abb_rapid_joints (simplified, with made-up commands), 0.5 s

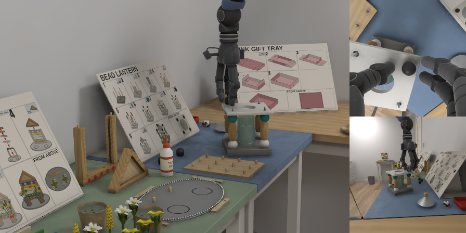R joints -20 138 -18 113 -34 26 -154, 572 -661 167, 0 0 -100, 21 -98 0, 42, tips 0 -33 177, 15 31 178, -15 32 178. Torso joints 643. Base. Camera 729 1198 538, 1 -97 -23, -100 -1 -2
MoveAbsJ [-19.5,137.8,-17.8,113.2,-34.0,25.7,-153.9], v10, fine, tool0;
g_MoveTo 42.4;
Set_thumb [0.0,-33.2,176.7];
Set_index [15.2,31.5,177.8];
Set_middle [-15.2,31.9,177.9];
Set_torso [642.9];
Set_base [0.0,0.0,0.0];

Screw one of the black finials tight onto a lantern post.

MoveAbsJ [-19.5,137.8,-17.9,113.2,-34.0,25.8,-154.4], v10, fine, tool0;
g_MoveTo 33.1;
Set_thumb [0.0,-28.2,176.7];
Set_index [15.2,27.5,177.8];
Set_middle [-15.2,26.9,177.9];
